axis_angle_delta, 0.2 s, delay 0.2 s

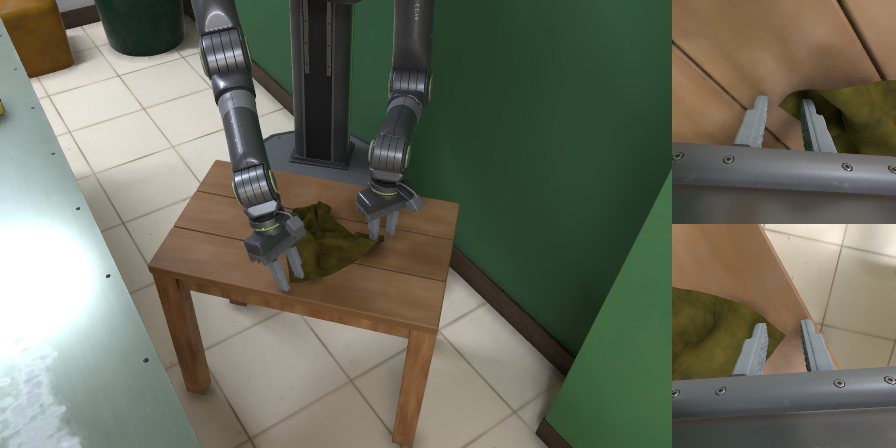R 606 97 516, 18 33 -93, 88 -47 0, 32. L 440 253 513, 1 0 -100, 67 -74 1, 32. Camera 1367 331 1443, -70 -13 -70, -20 98 1

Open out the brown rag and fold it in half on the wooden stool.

right position: -0.1 -0.1 -0.3; rotation: -0.52 0.84 -0.14 0.2; gripper: 0.0
left position: 0.0 0.0 -0.3; rotation: -0.34 0.94 0.01 0.6; gripper: 0.0
